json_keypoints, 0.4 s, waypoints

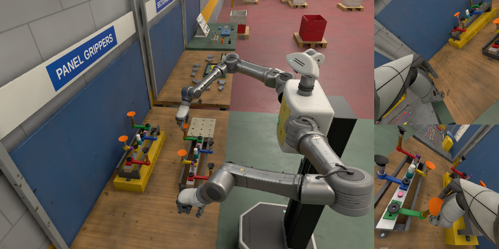R 680 -165 179, 0 -1 -100, 31 95 -1, 21, tips 14 23 133, 17 71 135, 7 49 68, -11 46 60. L 502 551 333, 0 0 -100, -98 20 0, 26, tips 14 -21 134, 16 -80 136, 7 -47 80, -11 -44 71. Base. Camera 372 1093 1134, 18 -79 -58, -98 -19 -5
{"right": {"points": [680.0, -163.2, 298.6, 673.9, -184.1, 178.9, 686.4, -145.3, 178.4], "thumb": [14.1, 22.9, 133.4], "index": [17.2, 71.0, 134.8], "middle": [7.2, 48.8, 67.6], "ring": [-11.1, 46.5, 60.1]}, "left": {"points": [502.5, 551.4, 452.8, 479.8, 556.1, 332.9, 525.0, 546.8, 332.8], "thumb": [13.8, -21.2, 133.9], "index": [16.4, -80.4, 135.6], "middle": [6.8, -46.8, 79.8], "ring": [-10.9, -43.7, 71.4]}, "base": [0.0, 0.0, 0.000]}

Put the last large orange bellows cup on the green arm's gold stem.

{"right": {"points": [679.4, -163.4, 297.7, 672.5, -187.0, 177.9, 686.7, -142.8, 177.4], "thumb": [12.8, 18.2, 133.5], "index": [17.0, 76.0, 135.4], "middle": [7.2, 48.4, 67.9], "ring": [-11.0, 45.7, 60.6]}, "left": {"points": [502.5, 551.5, 452.9, 479.7, 556.2, 332.9, 525.0, 546.8, 332.8], "thumb": [13.6, -20.8, 134.4], "index": [15.8, -80.1, 135.6], "middle": [6.8, -46.6, 79.8], "ring": [-10.9, -43.9, 71.0]}}
